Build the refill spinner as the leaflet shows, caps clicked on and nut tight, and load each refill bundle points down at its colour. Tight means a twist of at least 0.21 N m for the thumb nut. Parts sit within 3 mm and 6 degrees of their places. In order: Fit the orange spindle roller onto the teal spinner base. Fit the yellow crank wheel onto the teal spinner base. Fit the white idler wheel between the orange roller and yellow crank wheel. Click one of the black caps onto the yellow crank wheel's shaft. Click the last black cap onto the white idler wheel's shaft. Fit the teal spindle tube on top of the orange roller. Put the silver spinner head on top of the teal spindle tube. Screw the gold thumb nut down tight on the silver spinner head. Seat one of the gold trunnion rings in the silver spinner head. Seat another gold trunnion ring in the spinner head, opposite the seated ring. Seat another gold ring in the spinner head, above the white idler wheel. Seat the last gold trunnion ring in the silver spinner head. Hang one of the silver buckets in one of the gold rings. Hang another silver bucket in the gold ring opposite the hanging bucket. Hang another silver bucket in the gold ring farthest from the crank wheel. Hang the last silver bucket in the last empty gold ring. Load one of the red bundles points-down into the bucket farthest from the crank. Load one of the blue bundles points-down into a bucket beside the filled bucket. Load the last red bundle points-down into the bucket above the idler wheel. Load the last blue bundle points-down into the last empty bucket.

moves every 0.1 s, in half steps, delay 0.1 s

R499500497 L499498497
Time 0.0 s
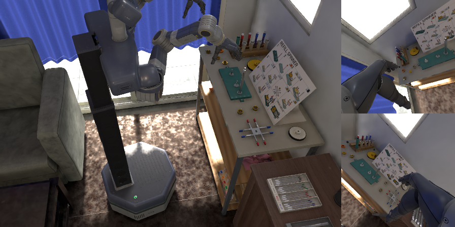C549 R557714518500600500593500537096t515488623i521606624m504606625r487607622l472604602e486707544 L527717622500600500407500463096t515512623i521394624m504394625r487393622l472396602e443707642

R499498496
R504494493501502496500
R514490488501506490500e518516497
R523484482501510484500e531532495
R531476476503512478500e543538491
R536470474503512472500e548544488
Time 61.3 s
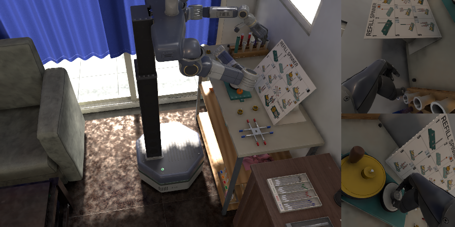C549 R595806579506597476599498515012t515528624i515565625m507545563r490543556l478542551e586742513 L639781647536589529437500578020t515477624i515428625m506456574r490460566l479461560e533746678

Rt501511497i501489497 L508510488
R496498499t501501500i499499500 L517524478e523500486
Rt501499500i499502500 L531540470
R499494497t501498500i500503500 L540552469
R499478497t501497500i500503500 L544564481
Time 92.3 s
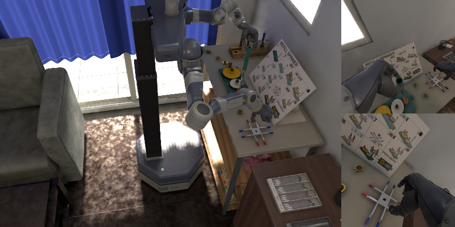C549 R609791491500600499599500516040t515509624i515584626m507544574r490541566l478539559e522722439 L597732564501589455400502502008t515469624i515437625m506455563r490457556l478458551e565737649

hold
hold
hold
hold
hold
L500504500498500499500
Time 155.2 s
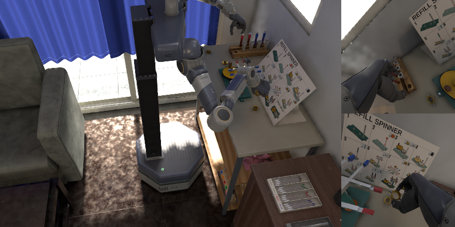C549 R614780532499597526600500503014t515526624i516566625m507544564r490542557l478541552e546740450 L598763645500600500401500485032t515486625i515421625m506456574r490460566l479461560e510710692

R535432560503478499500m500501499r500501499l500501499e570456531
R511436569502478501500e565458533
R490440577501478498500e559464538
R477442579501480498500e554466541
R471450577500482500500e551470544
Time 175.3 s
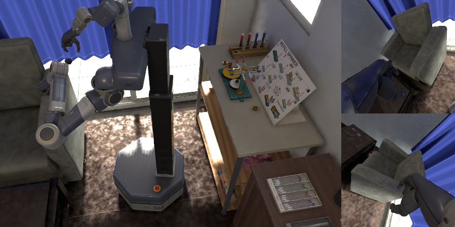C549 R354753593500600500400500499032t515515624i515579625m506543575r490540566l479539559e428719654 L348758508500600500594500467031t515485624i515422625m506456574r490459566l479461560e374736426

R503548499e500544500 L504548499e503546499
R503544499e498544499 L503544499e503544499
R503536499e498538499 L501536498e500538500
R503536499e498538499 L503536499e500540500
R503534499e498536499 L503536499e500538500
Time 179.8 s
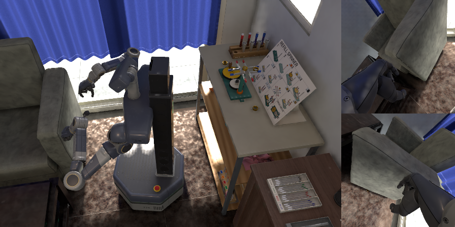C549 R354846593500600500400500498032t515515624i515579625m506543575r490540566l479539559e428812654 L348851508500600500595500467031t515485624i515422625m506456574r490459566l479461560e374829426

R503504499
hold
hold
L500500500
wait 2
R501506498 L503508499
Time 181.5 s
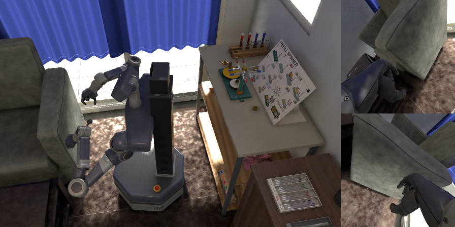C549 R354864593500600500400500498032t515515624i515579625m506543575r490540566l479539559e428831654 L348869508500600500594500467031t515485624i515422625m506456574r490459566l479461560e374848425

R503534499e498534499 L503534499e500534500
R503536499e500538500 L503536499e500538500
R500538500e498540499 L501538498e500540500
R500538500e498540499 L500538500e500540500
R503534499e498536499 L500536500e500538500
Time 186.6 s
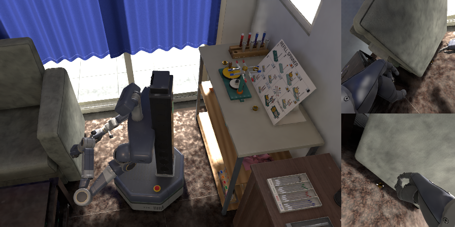C549 R342976591472596493407471475000t533578595i529609622m505540564r490538558l478537554e445907636 L348896508500600500594500467031t515485624i515422625m506456574r490459566l479461560e374874426

R473602498497492510500
R465600497499494508500
R463590497500496506500
R466576495499498504500
R472556497
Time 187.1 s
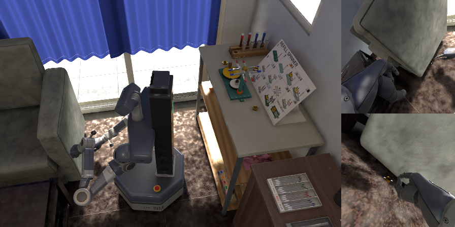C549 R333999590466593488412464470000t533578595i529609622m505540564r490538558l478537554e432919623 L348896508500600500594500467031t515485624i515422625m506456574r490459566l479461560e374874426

R480538498
R487520500
hold
hold
hold
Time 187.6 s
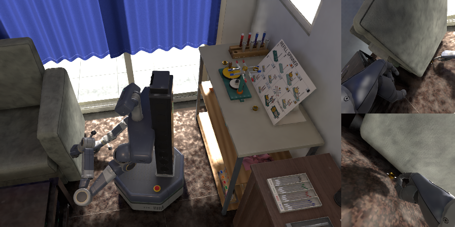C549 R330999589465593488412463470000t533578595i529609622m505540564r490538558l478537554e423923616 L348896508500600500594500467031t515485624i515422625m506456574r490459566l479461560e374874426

hold
hold
R498498499
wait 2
R496500492498500506500
R493504483497500510500
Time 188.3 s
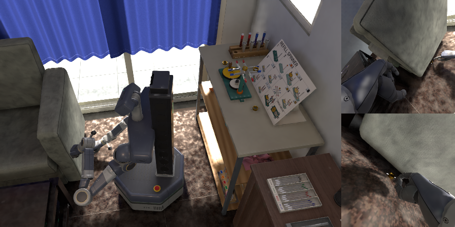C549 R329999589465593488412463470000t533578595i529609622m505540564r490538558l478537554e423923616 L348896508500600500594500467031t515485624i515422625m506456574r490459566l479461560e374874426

R490512478497500510500
R490518478498500508500
R488516477498500506500
R488510479499500502500
R488508486503500497500
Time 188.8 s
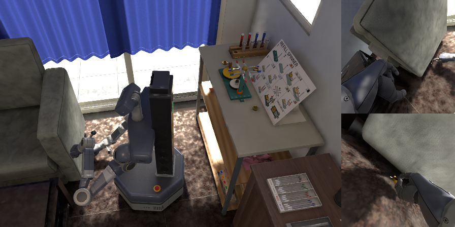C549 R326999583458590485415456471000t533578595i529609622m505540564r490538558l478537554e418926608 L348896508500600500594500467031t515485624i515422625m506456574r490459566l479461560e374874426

R489506490504500493500
R493502496503500490500
R497498497504500489500
R498494499504500487500
R502492501505500485500
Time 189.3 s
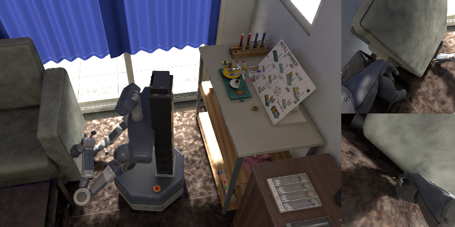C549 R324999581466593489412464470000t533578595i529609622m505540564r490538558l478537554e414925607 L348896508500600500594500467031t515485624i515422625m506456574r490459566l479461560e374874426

R508492502505498485500
R513492504504496487500
R518490508504494487500
R524492510504492487500
R531494514506488489500
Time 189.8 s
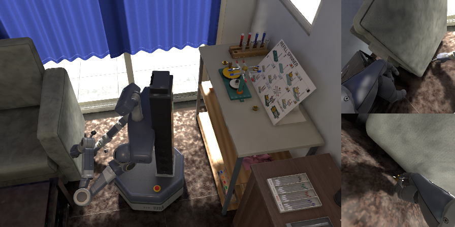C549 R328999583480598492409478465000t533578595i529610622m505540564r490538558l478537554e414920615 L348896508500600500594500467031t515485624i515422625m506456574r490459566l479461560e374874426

R537494516505486491500
R543494518503486490500
R544494519503486490500
R544494519505486491500
R541494515504488493500
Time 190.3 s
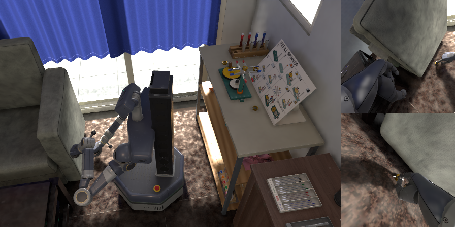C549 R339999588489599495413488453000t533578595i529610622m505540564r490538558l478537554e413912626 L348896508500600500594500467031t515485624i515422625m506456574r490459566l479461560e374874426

R537496516502488492500
R531496514502490494500
R522496509501492496500
R513494506501494496500
R501488503504496495500
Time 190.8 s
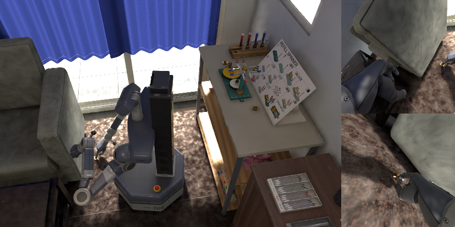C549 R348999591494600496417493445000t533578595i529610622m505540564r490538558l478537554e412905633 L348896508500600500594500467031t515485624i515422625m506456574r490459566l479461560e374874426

R494482500504496495500
R494474500503496497500
R492470498503496497500
R480474483
R470482469501498498500
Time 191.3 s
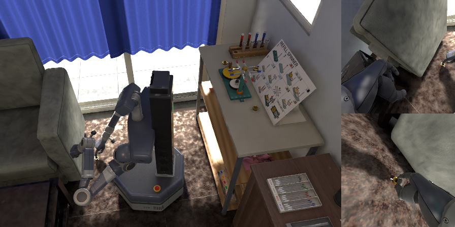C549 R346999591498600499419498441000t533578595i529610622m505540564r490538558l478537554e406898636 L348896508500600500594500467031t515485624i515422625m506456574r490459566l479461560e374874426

R464484461501498498500
R463484459501498498500
R468486462
R473488472500498500500
R486494485
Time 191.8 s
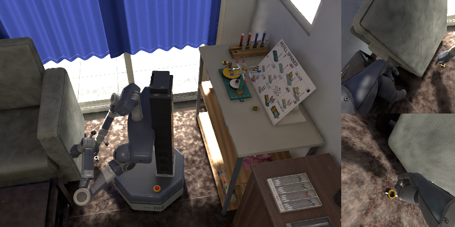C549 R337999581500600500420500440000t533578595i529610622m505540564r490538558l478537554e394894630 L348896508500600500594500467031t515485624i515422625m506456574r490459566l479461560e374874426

R496498494
hold
hold
R502498501
Rt499494508i497500501
Rt497473523i493499501m501501503r500500502
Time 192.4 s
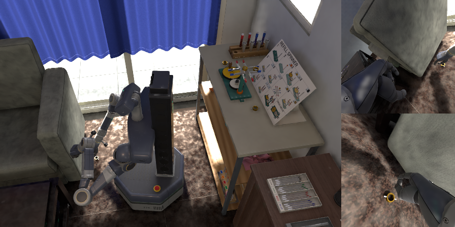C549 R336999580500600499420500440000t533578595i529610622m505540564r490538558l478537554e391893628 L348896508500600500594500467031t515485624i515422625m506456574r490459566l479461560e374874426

Rt490439531i490497502m501501505r500501503l500500501
Rt487425521i491496502m501503508r500502506l501500502
Rt486440506i493497501m500502506l501501504
Rt490464496m500502505
Rr500500502
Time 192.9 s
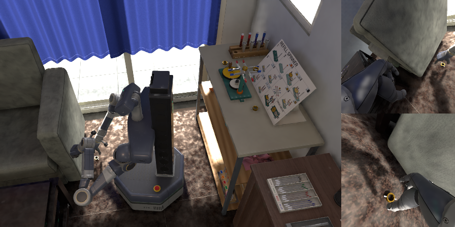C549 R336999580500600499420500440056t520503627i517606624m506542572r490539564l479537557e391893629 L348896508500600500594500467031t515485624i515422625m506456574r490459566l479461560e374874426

Rr500501502
Rt499507501i499496502l500501501
R500500500500498500500
R500502500502494501500t500508501i500496502
R500504500502492501500t500504500i500492501
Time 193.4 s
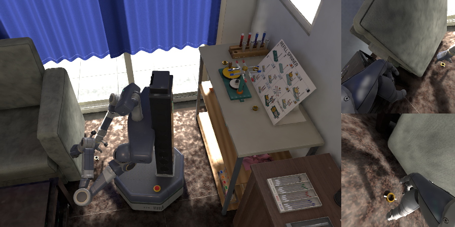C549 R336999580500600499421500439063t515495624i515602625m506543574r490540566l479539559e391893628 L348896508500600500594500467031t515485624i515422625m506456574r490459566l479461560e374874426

R500504500500490500500t500503500i500493501
R500506500500488500500t500504500i500498500
R500508500500488500500t500504500i500504498
R501508498500486500500t500504500
R500508500500486500500t500504500i500505498
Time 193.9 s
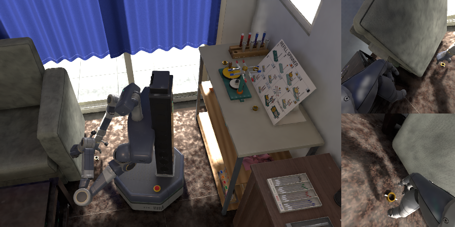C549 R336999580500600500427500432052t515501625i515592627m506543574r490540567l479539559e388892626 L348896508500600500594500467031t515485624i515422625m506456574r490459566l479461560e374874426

R500510500500488500500t500504500i500509498
R501512498500488500500t500504500
R501510498500490500500t500504500
R500510500500492500500t500504500
R500510500500494500500e502514492
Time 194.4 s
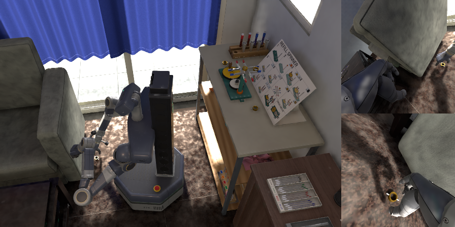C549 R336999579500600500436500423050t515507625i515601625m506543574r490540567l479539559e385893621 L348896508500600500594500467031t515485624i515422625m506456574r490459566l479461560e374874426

R501510498500496500500t500503500e508516496
R499508502t500503500
R500506500t500503500
R500506500t500503500
R500504500e509510499
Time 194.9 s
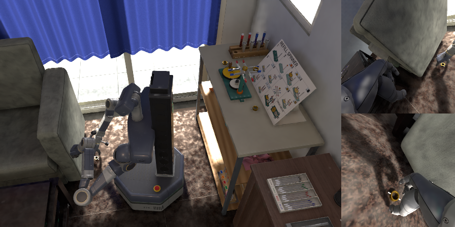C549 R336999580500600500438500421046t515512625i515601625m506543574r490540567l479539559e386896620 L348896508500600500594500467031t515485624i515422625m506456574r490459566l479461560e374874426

R500502500t500502500e510510501
Rt500502500e506508500
hold
Rt500500499i500497501r500500499
R500500500t500506499i500491502m500500498r500500498l500500499
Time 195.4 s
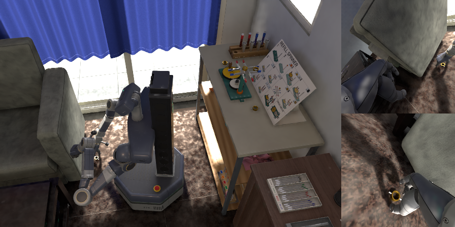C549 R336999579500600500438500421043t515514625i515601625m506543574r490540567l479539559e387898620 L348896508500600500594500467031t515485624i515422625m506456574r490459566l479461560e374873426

Rt500502500i500496500m500501500r500499500l501500500
Rt500502500
Rt500501501i500500499m500500501r500500501l500500501
Rt500501500i500497499
Rt500501500i500496500
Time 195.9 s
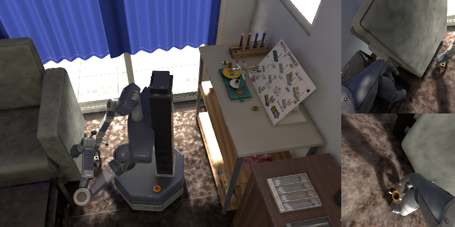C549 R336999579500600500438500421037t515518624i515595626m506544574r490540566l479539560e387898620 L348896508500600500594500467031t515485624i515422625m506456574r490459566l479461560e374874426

Rt500502500i500496500
Rt500501500i500494500
Rt500501500i500495500
Rt500501500i500495500
Rt500502500i500495500
Ri500495500
Rt500502500i500495500
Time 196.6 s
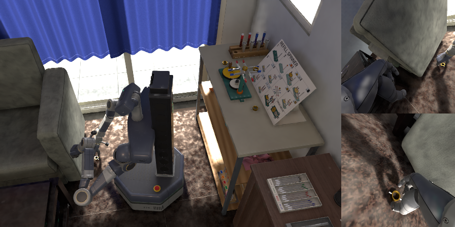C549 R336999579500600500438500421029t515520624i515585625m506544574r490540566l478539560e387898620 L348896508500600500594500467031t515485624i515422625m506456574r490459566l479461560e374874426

Rt500503500i500495500
Rt500503500i500495500
Rt500503500i500495500
Rt500503500i500495500
Rt500504500i500495500
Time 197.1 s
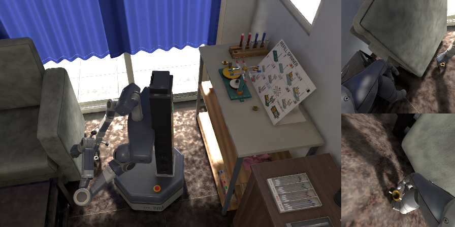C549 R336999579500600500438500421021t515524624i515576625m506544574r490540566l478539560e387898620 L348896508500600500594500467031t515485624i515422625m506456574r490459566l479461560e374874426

Rt500504500i500495500
Rt500504500i500495500
Rt500504500i500495500
Rt500502499i500497499
Rt501510497i501490498m500500498r500500498l501500498
Rt501517494i502483495m500500497r500500497l501500497
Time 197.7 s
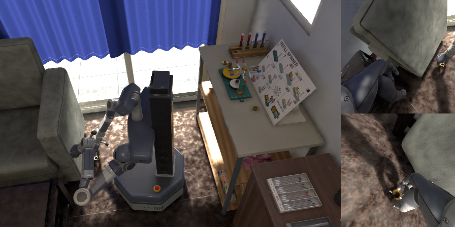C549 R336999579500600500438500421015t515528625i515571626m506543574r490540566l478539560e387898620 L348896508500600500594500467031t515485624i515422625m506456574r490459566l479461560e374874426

Rt502520494i503481495m500500497
Ri502480494m500500497r500500497l501500497
Rt501515496i502484496m500500497r500500497
Rt501508498i501490498m500500497r500500497l500500498
Rt500507498i501492498m500500497r500500497l500500498
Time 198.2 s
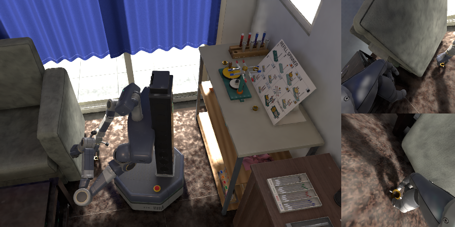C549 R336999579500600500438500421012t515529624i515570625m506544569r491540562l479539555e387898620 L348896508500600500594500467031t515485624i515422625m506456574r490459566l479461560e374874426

Rm500500497r500500497l500500498
R500492500m500500497l500501498
R501476503t501509498i501492499m500500497r499501498l500501498
R506458508500504500500e507470536
R512446521500516500500e523460554
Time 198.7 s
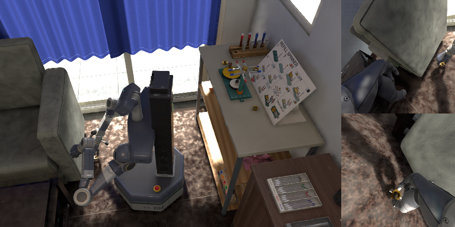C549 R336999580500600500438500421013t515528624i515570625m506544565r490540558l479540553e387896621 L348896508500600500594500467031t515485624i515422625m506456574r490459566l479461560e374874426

R519444533500528500500m500501499r500501499l500501499e533458561
R524454543500534500500t501509498i502489498e543468556
R528466545500534500500t501511497i502487497m500501499r500501499l500501499
R528472545500534500500t501514496i502486496r500501499
R526476544500536500500t501516495i502484495
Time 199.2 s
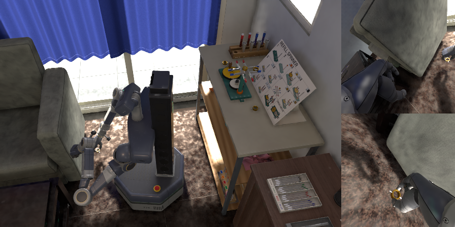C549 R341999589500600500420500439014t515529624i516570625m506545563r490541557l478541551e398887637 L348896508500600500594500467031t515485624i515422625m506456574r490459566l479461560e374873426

R524476543500536500500t501518494i502482495r500502499
R524476541500534500500t501515496i501486497
R524478541500534500500t501508498i501492498
R524476541500534500500
R524472541501534498500e564500516
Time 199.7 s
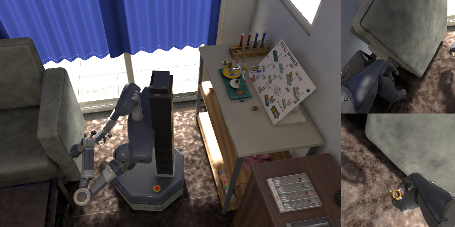C549 R348993601500600500405500470013t515529624i515570625m506545563r490543556l478541551e415887646 L348896508500600500594500467031t515485624i515422625m506456574r490459566l479461560e374874426

R524466541501536498500e563498514
R526460538500536500500e557490512
R522448535500532500500e551480512
R520430530500528500500e539462515
R517416518500520500500t501510498i501490498e525442519
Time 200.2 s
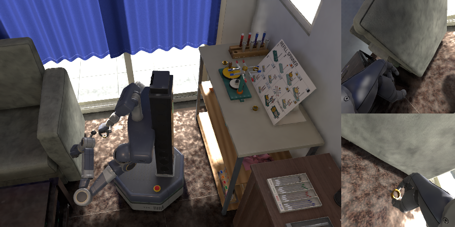C549 R355980613500600500400500506014t515529624i515570625m506545563r490543556l478541551e433885650 L348896508500600500594500467031t515485624i515422625m506456574r490459566l479461560e374874426

R510404501t501512497i501488498e507428519
R505398485500502500500t501514496i501486497e491418516
R500396475t502516495i502484496e482416511
R495396471t502518494i503482495
R493398468t502519494i503481494
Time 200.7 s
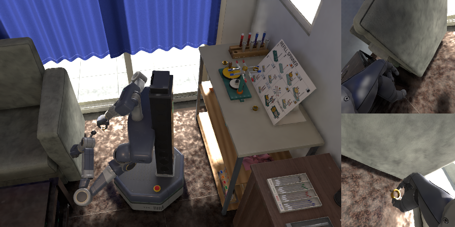C549 R357953611500600500401500513013t515529624i515570625m506545563r490543556l478541551e435865654 L348896508500600500594500467031t515485624i515422625m506456574r490459566l479461560e374874426

R495398469
R495398471e479404487
R493398468e490420486
R493398468e509460492
R495398471e514490496
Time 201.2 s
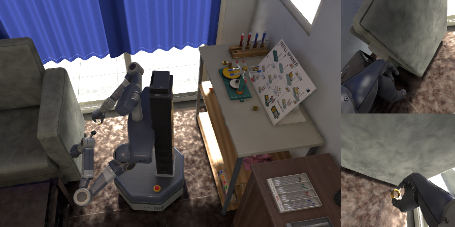C549 R355924602500600500401500512013t515529624i515569625m506545563r490543556l478541551e431842652 L348896508500600500594500467031t515485624i515422625m506456574r490459566l479461560e374874426

R497400472e510506501
R497402470e495520503
R497410472e480522502
R495422475e472518502
R497442482e473516500
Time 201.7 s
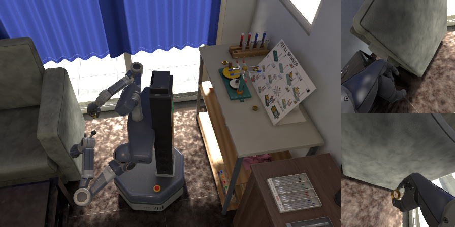C549 R354898594500600500401500512013t515529624i515569625m506545563r490543556l478541551e432843652 L348896508500600500594500467031t515485624i515422625m506456574r490459566l479461560e374874426

R499462489e480508498
R499480496t501518494i502482495
Rt501512497i502488497
Rt500507498i501492498
hold
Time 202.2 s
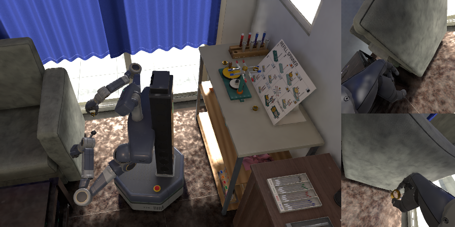C549 R354891592500600500401500512013t515529624i515570625m506545563r490543556l478541551e428845652 L348896508500600500594500467031t515485624i515422625m506456574r490459566l479461560e374874426

Rt500508498
R500498500i501492499
hold
hold
hold
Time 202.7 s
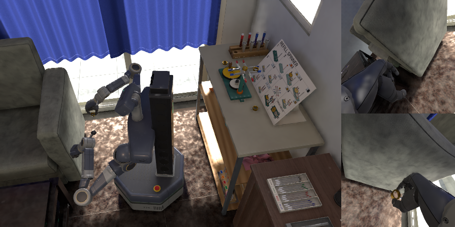C549 R354891592500600500401500512014t515529624i515570625m506545563r490543556l478541551e428845652 L348896508500600500594500467031t515485624i515422625m506456574r490459566l479461560e374874426

hold
hold
R503500499
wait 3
R500496500 L502496501
R500490500e496490499 L502492501e500492500
R503484499e496482499 L500486500e501486498
R503480499e498478499 L501480498e501480498
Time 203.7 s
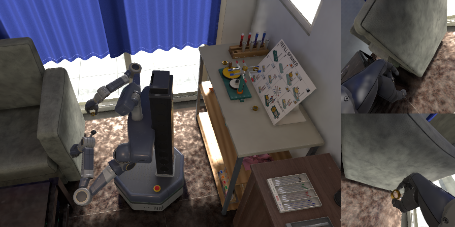C549 R354889592500600500401500512014t515529624i515570625m506545563r490543556l478541551e428844652 L348895508500600500594500467031t515485624i515422625m506456574r490459566l479461560e373873426

R502474501e498474499 L501474498e500474500
R500466500e498466499 L500466500e500468500
R500460500e496460499 L502460501e500462500
R502456501e496456499 L502456501e500458500
R503450499e498454499 L503450499e500454500
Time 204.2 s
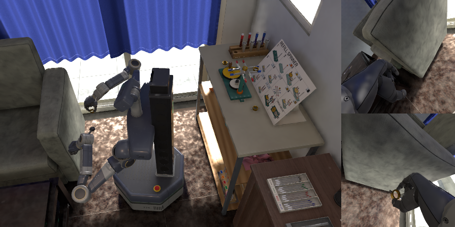C549 R354880592500600500401500512014t515529624i515570625m506545563r490543556l478541551e428835652 L348886508500600500594500467031t515485624i515422625m506456574r490459566l479461560e374865426

R503446499e496452499 L501446498e497452501
R500446500e496452499 L500448500e497452501
R500450500e498454499 L500452500e497454501
R503454499e498456499 L503454499e500456500
R503456499e498456499 L503456499e500456500
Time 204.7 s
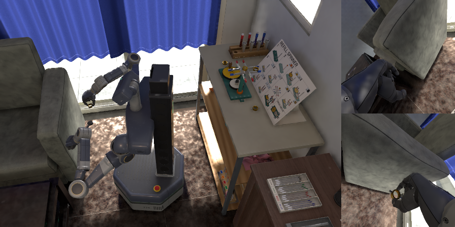C549 R354866592500600500401500512014t515529624i515570625m506545563r490543556l478541551e428822652 L348872508500600500594500467031t515485624i515422625m506456574r490459566l479461560e373851426

R503454499e496456499 L500454500e500456500
R500454500e496456499 L500454500e500456500
R500456500e496456499 L503454499e500456500
R503456499e498456499 L503456499e500456500
R503454499e498456499 L503456499e500456500
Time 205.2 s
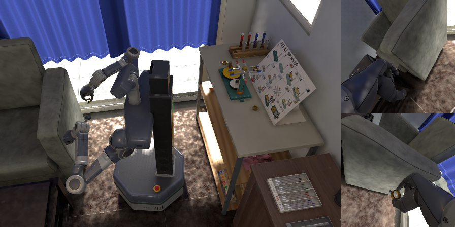C549 R354854592500600500401500512014t515529624i515570625m506545563r490543556l478541551e428810652 L348859508500600500594500467031t515485624i515422625m506456574r490459566l479461560e373839426

R502456501e498456499 L500458500e500458500
R500456500e496456499 L500456500e500458500
R501454498e496456499 L503454499e500456500
R503456499e498458499 L503456499e500458500
R502456501e498458499 L502456501e500458500
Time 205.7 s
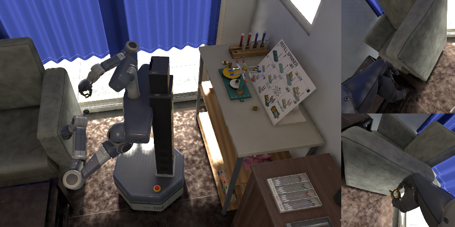C549 R354843592500600500401500512014t515529624i515570625m506545563r490543556l478541551e428797652 L348848508500600500594500467031t515485624i515422625m506456574r490459566l479461560e373826426

R502454501e498456499 L502456501e500456500
R503456499e496456499 L501458498e500458500
R503456499e496456499 L501456498e500460500
R501454498e496456499 L503454499e500458500
R500454500e496456499 L502454501e500456500
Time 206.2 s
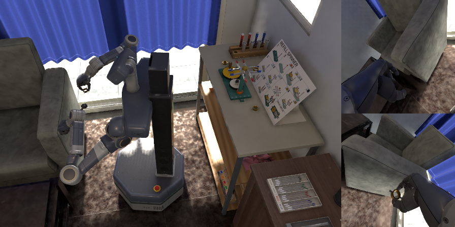C549 R354831592500600500401500512014t515529624i515570625m506545563r490543556l478541551e428785652 L348836508500600500594500467031t515485624i515422625m506456574r490459566l479461560e373814426

R502456501e498456499 L500456500e500456500
R502456501e498456499 L500456500e500456500
R503456499e498456499 L503458499e501458498
R503458499e496458499 L503458499e501460498
R503456499e496456499 L503456499e500458500
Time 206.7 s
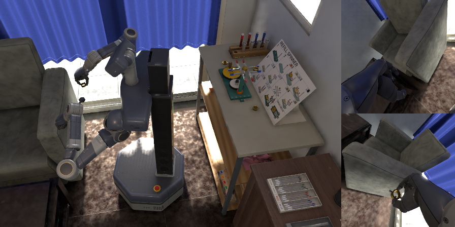C549 R354817592500600500401500512014t515529624i515570625m506545563r490543556l478541551e428773652 L348823508500600500594500467031t515485624i515422625m506456574r490459566l479461560e373802426

R503454499e496456499 L503454499e500456500
R500452500e496454499 L503452499e500454500
R500456500e496456499 L500456500e500456500
R503454499e498456499 L500456500e500456500
R503454499e498456499 L503454499e500456500
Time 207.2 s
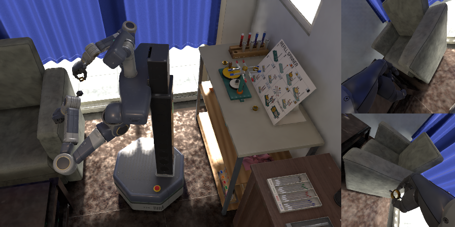C549 R354805592500600500401500512014t515529624i515570625m506545563r490543556l478541551e428761652 L348810508500600500594500467031t515485624i515422625m506456574r490459566l479461560e373790426

R503454499e498454499 L503454499e500456500
R503458499e498456499 L503458499e500458500
R503464499e498460499 L502464501e503464499
R502470501e496464501 L502470501e503468499
R502476501e496474501 L501476498e501474498
